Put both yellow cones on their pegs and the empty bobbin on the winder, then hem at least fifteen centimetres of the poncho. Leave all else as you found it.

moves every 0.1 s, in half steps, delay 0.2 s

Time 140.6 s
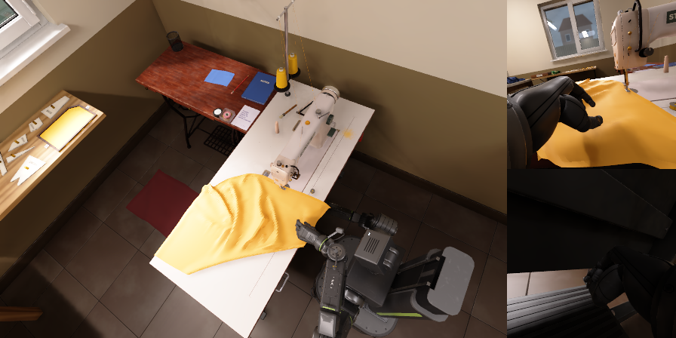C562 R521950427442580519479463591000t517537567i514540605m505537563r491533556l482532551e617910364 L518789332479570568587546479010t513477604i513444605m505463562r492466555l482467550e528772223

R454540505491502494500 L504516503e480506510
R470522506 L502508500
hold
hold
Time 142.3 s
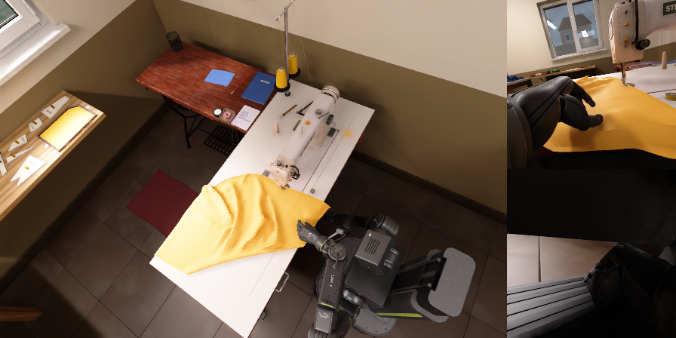C562 R509971427447584513479472594000t517537567i515539604m505537563r491533556l482532551e591906363 L519794332480570568587546479008t514475604i513444605m505463562r492466555l482467550e525772226

L486506509
Ri499502501 L485508511t493506501
L483508511
L483508511t492504500
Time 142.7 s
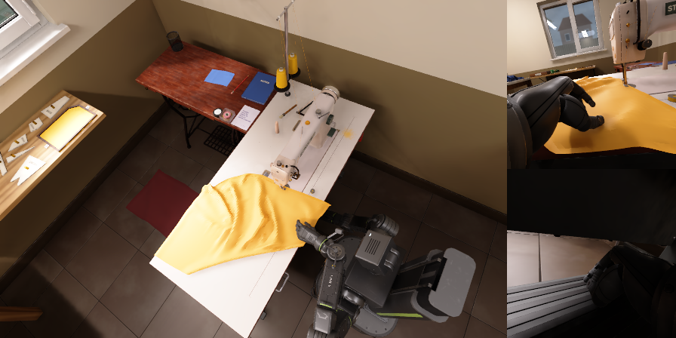C562 R509971427447584513479472594000t517537567i515540605m505537563r491533556l482532551e591906363 L517793333480570569587545479012t515478605i513444605m505463562r492466555l482467550e524773226

L483508511
L483508511t491504500
L483508511t491504500
L483508511
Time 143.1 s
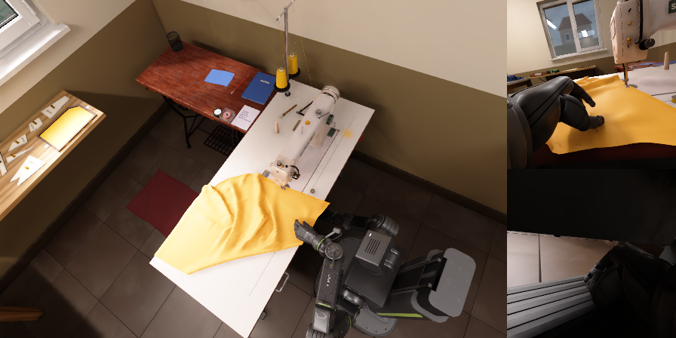C562 R509971427447584513479472594000t517537567i515540605m505537563r491533556l482532551e591906363 L516793333480570568587545479012t515478605i513444605m505463562r492466555l482467550e523773226

L483508511t491503499
L483508511t490503499
L483508511
L484508509
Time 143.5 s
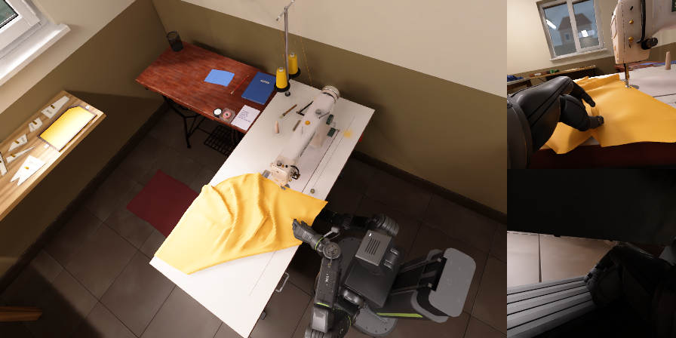C562 R508971427447584513479472594000t517537567i515540605m505537563r491533556l482532551e591906363 L514793334480570568587545479011t513477605i513444605m505463562r492466555l482467550e523773227

L484508509
Ri499501500 L484508509
L483508511
L483508511
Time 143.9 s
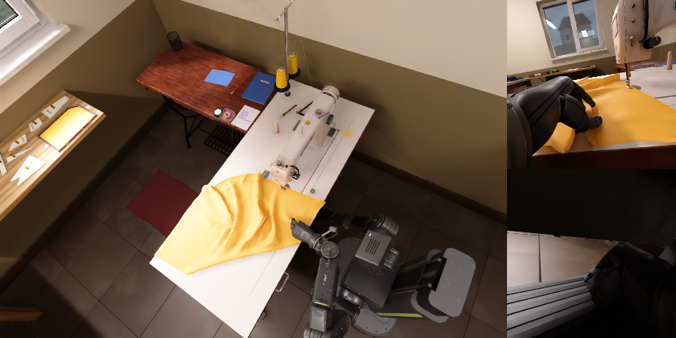C562 R508971427447584513479472594000t517537567i514540605m505537563r491533556l482532551e591906363 L512793335480570568587545479010t512476604i513444605m505463562r492466555l482467550e522774227

Ri499503501 L485508511t494505500
L486508509t494505501
L486508509
Ri499501500 L483508511t495506501
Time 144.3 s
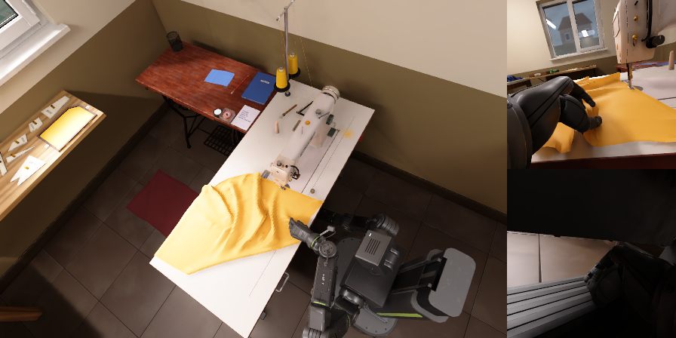C562 R508971427447584513479472594000t517537567i514540604m505537563r491533556l482532551e591906363 L510793335480570568587545479010t511476604i513444605m505463562r492466555l482467550e521774227

L483508511
L483510511
Ri499502501 L483510511
Ri499503501 L483510511
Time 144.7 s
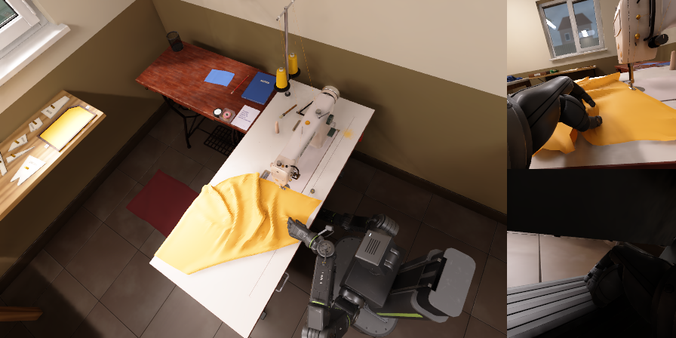C562 R508971427447584513479472594000t517537567i514540604m505537563r491533556l482532551e591906363 L509793336480570568587546479010t512477604i513444605m505463562r492466555l482467550e521774228

L483510511
Ri499501500 L483510511t495506500
L483508511e487506505
Ri499502500 L483508511e482510507
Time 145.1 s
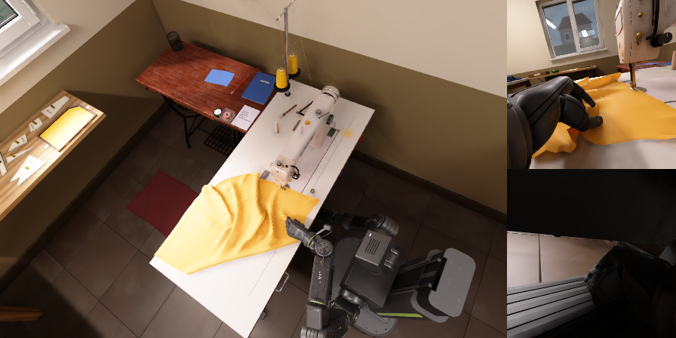C562 R508971427447584513479472594000t517537567i514540605m505537563r491533556l482532551e591906363 L507793337480570568587545479010t513477604i513444605m505463562r492466555l482467550e520774228

Ri499501500 L486508509t498499500i500502500e478512508
Ri499503501 L486508509t500492498i501507498m500500498r500500498l500500498e476512507
Ri499503501 L486508509t500492498m500500497e478512508
Ri499502501 L486506509t500494499r500500497
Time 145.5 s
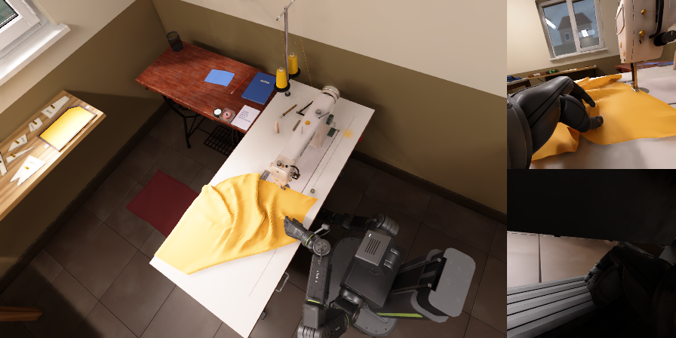C562 R508971427447584513479472594000t517537567i514541604m505537563r491533556l482532551e591906363 L505794337480570568587545479007t513475604i513446605m505463562r492466555l482467550e517776229

Ri499501500 L486502507t500500501i500499501m500500497l500500498
Ri500499500 L488502508m500500497r500500498
Ri500498499 L488502508i499499501r500500498l500500498
L488502508t499500500r499499498
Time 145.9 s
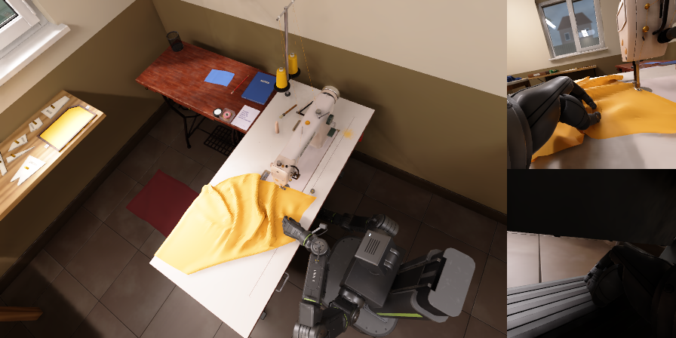C562 R508971427447584513479472594000t517537567i514540604m505537563r491533556l482532551e591906363 L503794338480570568587546479001t513471603i514450604m505463559r492466553l482467548e515777230

Ri500496498 L488502510m500500501r499499499
L488502510r500500501
L488502508t500501500i500499500m500500502l500500501
L488502508m500500502r500500502
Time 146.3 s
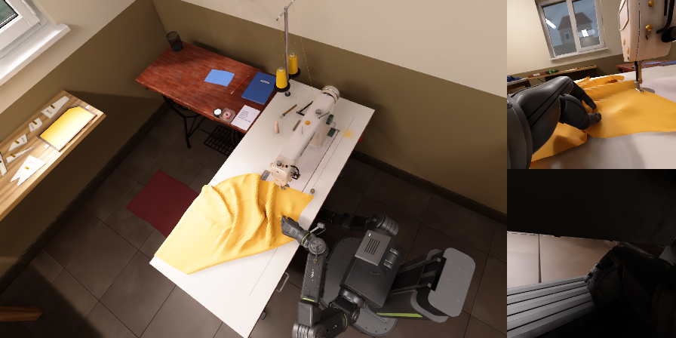C562 R508971427447584513479472594000t517537567i515540604m505537563r491533556l482532551e591906363 L501794339480570568587545479002t513471604i513449604m505463558r491466551l482467546e514778231

Ri501492497 L488502508t500502501m500500502r500500502l501500502
Ri501494498 L488502508i500499501
Ri501493497 L488502508m500500501
Ri502490495 L488502508m500500501r500500501l500500501
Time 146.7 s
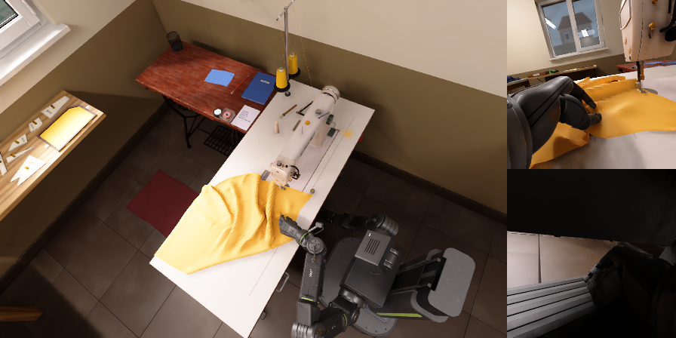C562 R508971427447584513479472594000t517537567i515539604m505537563r491533556l482532551e591906363 L500794339480570568587546479003t513472604i513448605m505463560r492466553l482467548e514778231

R505514495 L488504510t499500500i500501500
R506502493 L488504508t499500500m500500501
R506488493 L490502508
R506474491 L493502507
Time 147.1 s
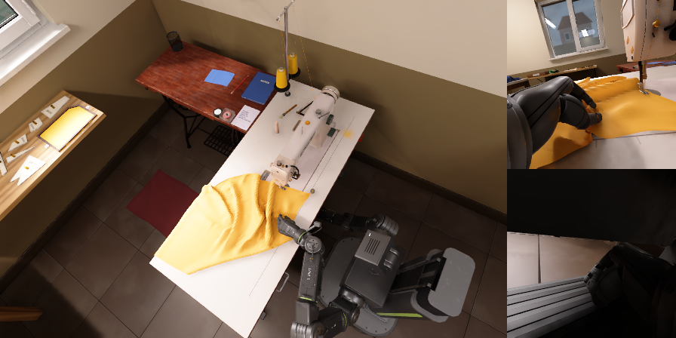C562 R508971428447584513479472594000t517537567i515539604m505537563r491533556l482532551e591906363 L498794340480570568587545479003t514472604i513448605m505463561r492466554l482467549e513778232

R504472493 L495502505
R504482493
Ri501496498
Ri499507504
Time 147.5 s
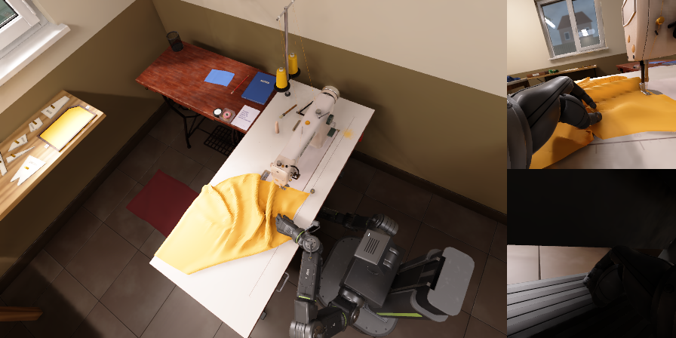C562 R509967427448585512479473594000t517537567i516531600m505537563r491533556l482532551e596908364 L496794341480571568587545479002t514470604i513448605m505464561r492466554l482467549e513778232

Ri498509505
Ri499507503
Ri499503501
Lr500500501
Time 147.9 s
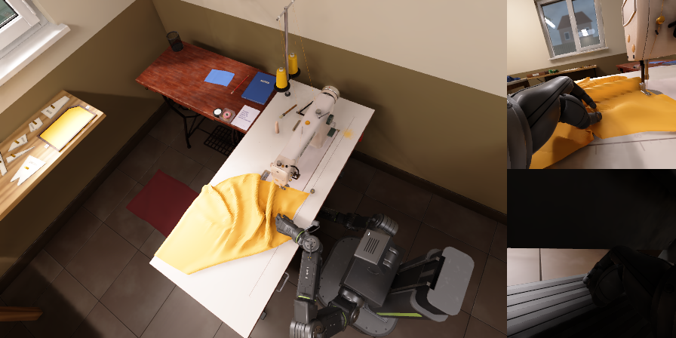C562 R509966426448585512479473594000t517537567i515538604m505537563r491533556l482532551e597908364 L496794341480571568587545479002t514470604i513448605m505463561r492466554l482467549e513778232

R500502500
R500508500 L500502500
R500518500
R502532500
R500540500
R501546496i499504501e464488499 L498504502
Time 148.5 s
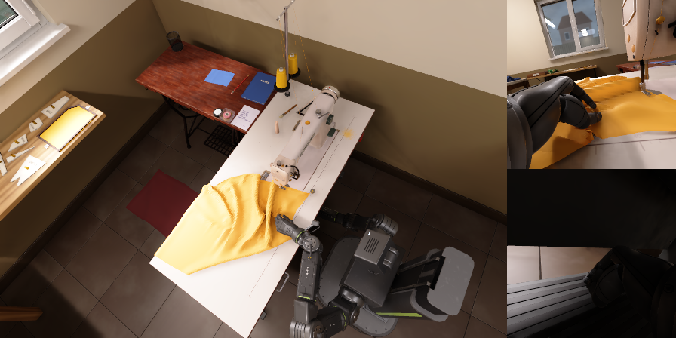C562 R509967427448585512479473594000t517537568i515538604m505537563r491533556l482532551e596908364 L496794341480570568587545479002t514470604i513448605m505464561r492466555l482467549e513778232

R503542495i499505502e471490500 L493504503
Ri498506502e481494502 L491504506
R503526495i498507502 L488502508
L486502509
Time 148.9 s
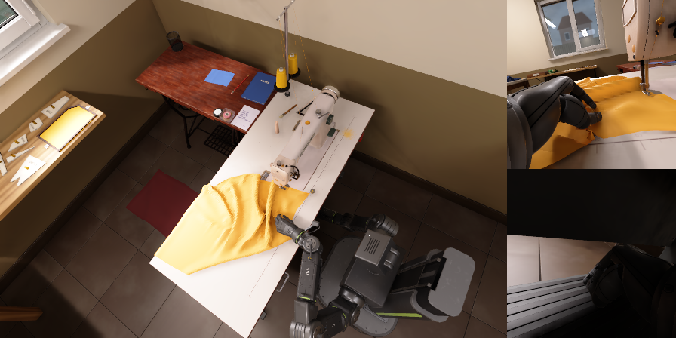C562 R509971427447584513479472594000t517536568i515536603m505537563r491533556l482532551e591906363 L496794341480570568587546479002t515471604i513448605m505463561r492466555l482467549e512778232

L484502509
Ri498509503 L484504509
L486504509
L486504509
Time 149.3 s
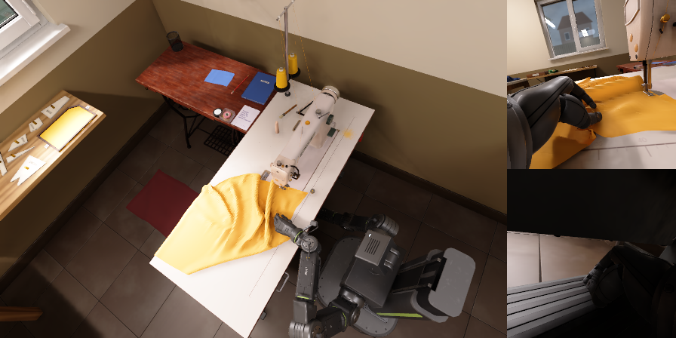C562 R508971427447584513479472594000t517536568i515537603m505537563r491533556l482532551e591906363 L494794341480570568587545479002t514471604i513448605m505463561r492466555l482467549e512779232

Ri498507502 L485502511
Ri498508502 L485502511
Ri498509503 L485502511
Ri498507502 L486504509
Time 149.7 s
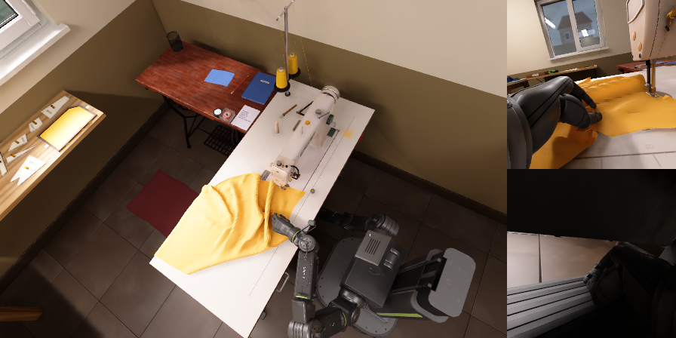C562 R508971427447584513479472594000t517537568i515537604m505537563r491533556l482532551e591906364 L492794342479570568587546479002t515471604i513448605m505463561r492466555l482467549e511779233

Ri498508503 L486504509
L486504509
L485504511
Ri498507502 L485504511
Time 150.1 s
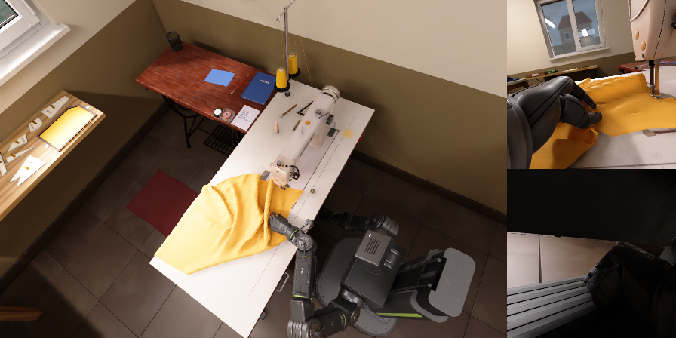C562 R508971427447584513479472594000t517537567i515538604m505537563r491533556l482532551e591906364 L490794343480570568587546479002t514471604i513448605m505463561r492466555l482467549e510779234

Ri498508502 L483504511
L484504509
Ri498509503 L484504509
L486502509
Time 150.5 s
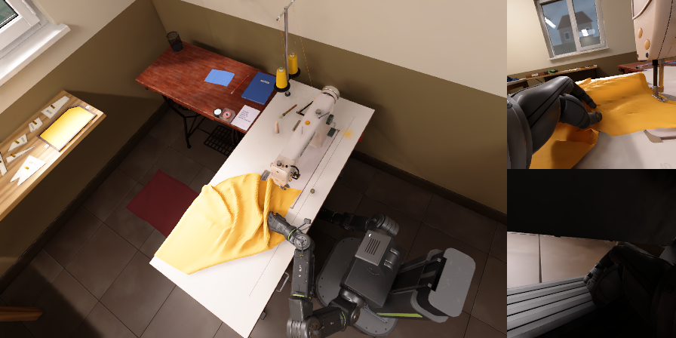C562 R508971427447584513479472594000t517537567i515538604m505537563r491533556l482532551e591906364 L488794344480570568587545479002t514471604i513448605m505463561r492466555l482467549e510780234

Ri498510503 L486502509
Ri498508503 L485504511
Ri498510503 L486504509e489510506
Ri498510503 L486504509e484514507
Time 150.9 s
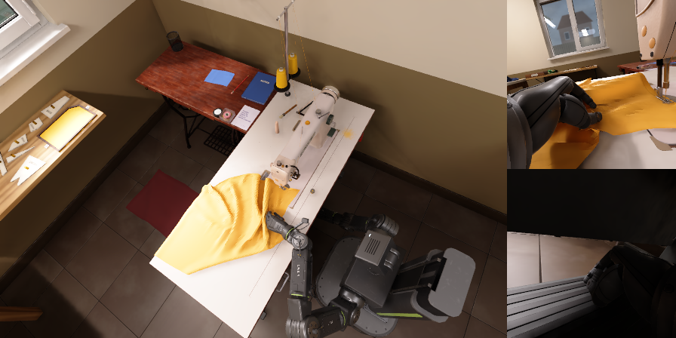C562 R508971427447584513479472594000t517537567i515538604m505537563r491533556l482532551e591906363 L486794345480570568587545479002t514471604i513448605m505463561r492466555l482467549e509780235

L486504509e482516507
L484504509e482516507
R507514497i498511503 L486504509e484514507
R506502499 L486504509
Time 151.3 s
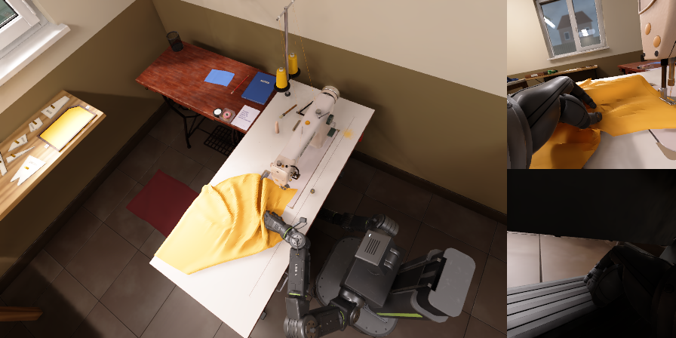C562 R508971427447584513479472594000t517537567i515539604m505537563r491533556l482532551e591906363 L484794345480570568587546479002t514471604i513448605m505463561r492466555l482467549e507782236

R506488499 L486504509
R506472499 L488502508
R504470499
R504480499
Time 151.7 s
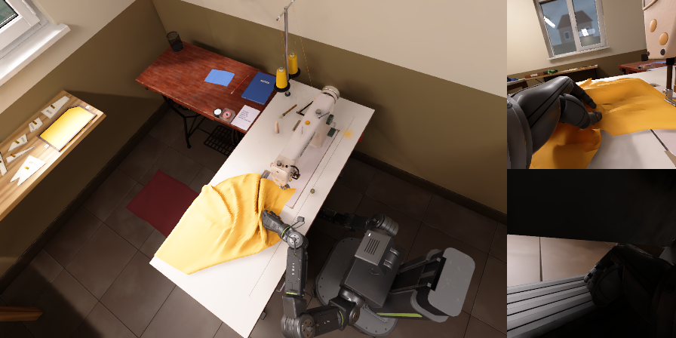C562 R508970427447584513479472594000t517537567i515540605m505537563r491533556l482532551e593907364 L482794346480570568587545479002t515470604i513448605m505464561r492466555l482467549e505783237

Ri498506501 L500502502
Ri501495499
Ri501492498
hold
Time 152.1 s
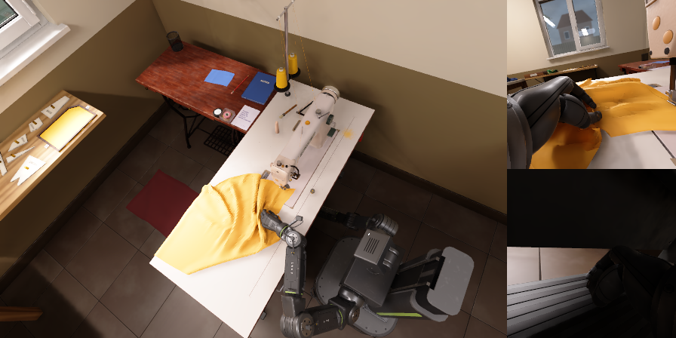C562 R509966427448585512479473594000t517537567i513549607m505537563r491533556l482532551e597908365 L481794347480571568587545479001t515470604i513448605m505463561r492466555l482467549e505784237

Ri501495499
hold
hold
hold
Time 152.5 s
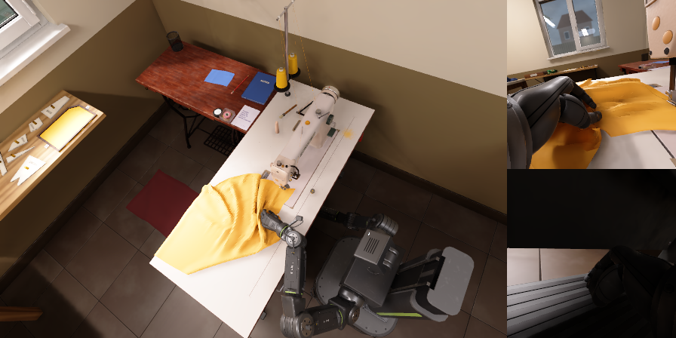C562 R509966426448585512479473594000t517537567i514541605m505537563r491533556l482532551e598908365 L481794347480571568587545479001t515470604i513448605m505463561r492466555l482467549e505783237

R524474495504498503500 L501482496
R547448491509498506500 L502462492
R569418492514496509500e615514499 L504440480502500500500
R577400495520494512500e624506501 L504430468504500501500t499504500i499497500m500500501l500500501
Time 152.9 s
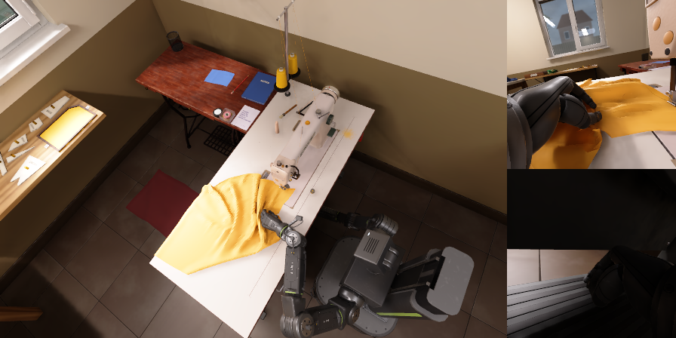C562 R512963426447584513479471593000t517537567i515539604m505537563r491533556l482532551e603909364 L481793347480571568587545479003t513472604i513448605m505463561r492466555l482467549e506783237

R581390502523494515500e624498505 L505430454506500501500t499510500i499492500
R582384507525492517500e618492502 L505434446508498502500t500515500i500487500
R582382511527492518500e610486500 L507440438508498502500t500518500i500483500
R581380513527492518500 L506446432508498502500t500519500i500482500
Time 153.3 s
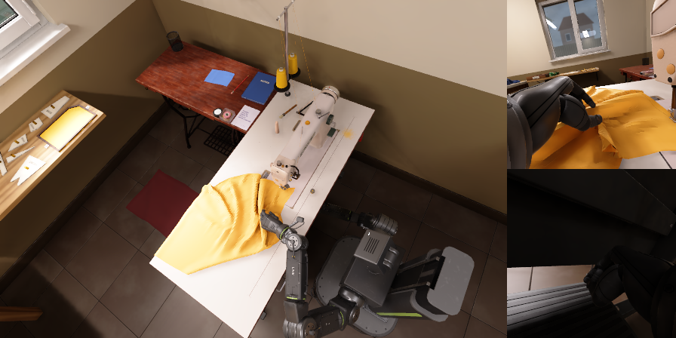C562 R524946426441578521478460589000t517537567i515539604m505537563r491533556l482532551e623910365 L481781341479569570586546480014t512480604i513442605m506463562r492466555l482467550e508782232

R581382515529492518500 L507452428508498502500t500517500i500483500
R581380515529492518500 L507454426510498500500
R581380515529492520500 L507460428510498500500
R583382515529492520500 L505466434508498500500
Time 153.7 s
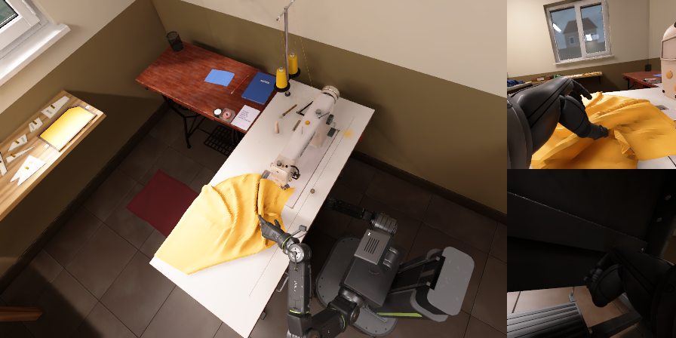C562 R537927429433568529479445581000t517537567i515539604m505537563r491533556l482532551e639906365 L482773330478565573586548484045t512500605i513421606m505463562r492466555l482467550e510784223

R583382515529492520500 L505474444506500501500
R583382515529492518500 L505480458504500501500
R583382513529492518500 L503488474
R583384513529494518500
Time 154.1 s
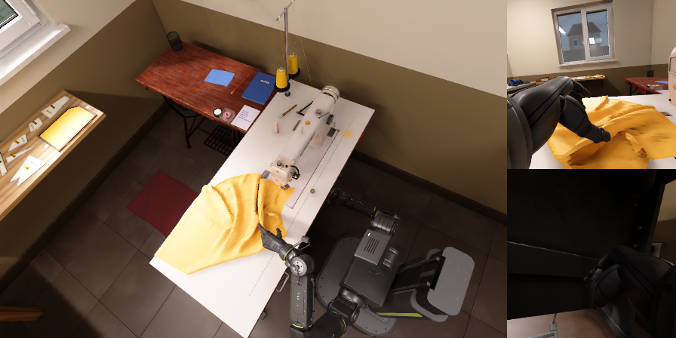C562 R549910431425557535482433572000t517537567i515539604m505537563r491533556l482532551e649903362 L483768321477562575586548486048t513502604i513419606m505463562r492466555l482467550e511786217

R583384513529494520500
R585384513529494520500
R587384512529492520500
R588386510529492518500
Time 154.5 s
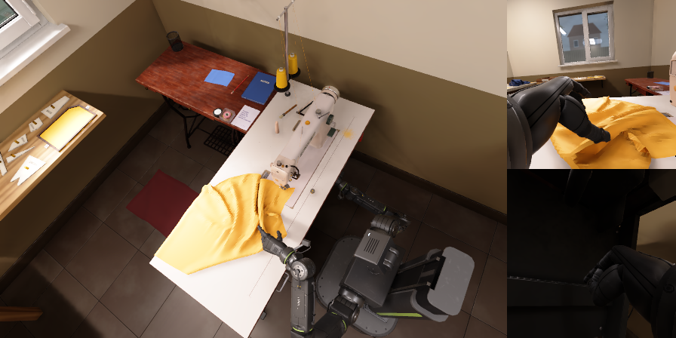C562 R563888434418542539487420558000t517537567i515539604m505537563r491533556l482532551e659898357 L483767319477562575586549486048t513502604i513419606m505463562r492466555l482467550e511787215

R588386508529492518500e515496477
R588386508529494518500e506500481
R590388508529494520500e501502486
R590388508527494520500e499502496
